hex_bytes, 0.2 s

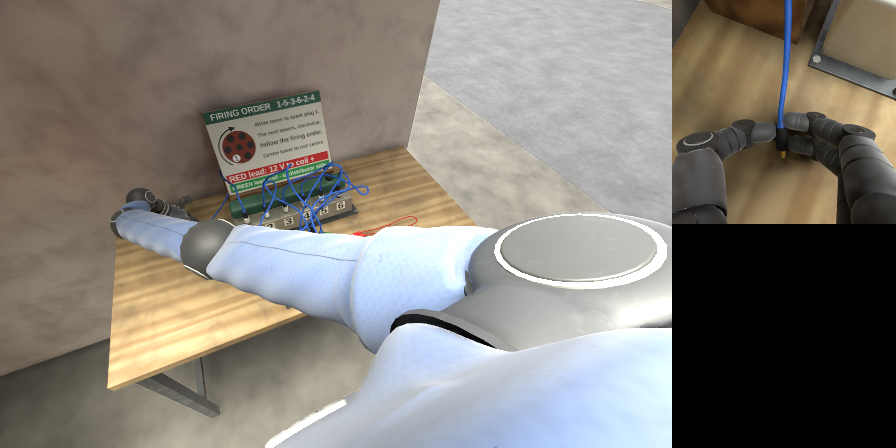R -501 887 709, 33 90 28, 66 -1 -75, 10, tips 0 -20 159, 15 8 161, -15 16 160. Base. Head -38 50. Camera 899, 0 77 64, 100 0 0

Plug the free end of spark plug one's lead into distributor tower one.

82D80278B800800800FFF8008347E68007CE7E08007CC7ED800800800800800
